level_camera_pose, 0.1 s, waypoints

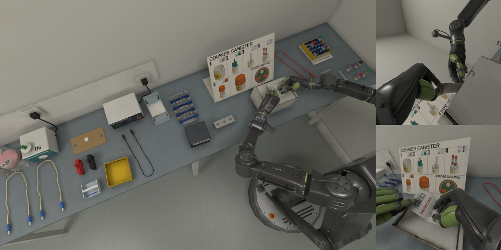R 492 1056 632, -64 71 -28, -40 0 91, 10, tips 15 34 124, 24 60 125, 6 59 124, -10 40 66, -21 39 59. L 424 1028 600, 23 35 91, -48 85 -20, 0, tips 15 -40 124, 17 -52 125, 6 -44 66, -10 -42 59, -22 -41 53. Base. Camera 1183, -4 93 38, 100 4 0
R623764408436571472460500591010t500500500i500500500m500500500r500500500l500500500 L606757400523535591452585480000t500500500i500500500m500500500r500500500l500500500 B500500500

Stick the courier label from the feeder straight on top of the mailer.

R623765408437572472460501592010t500499500m500501500 Lt501496499i500504499r500500499l501500500
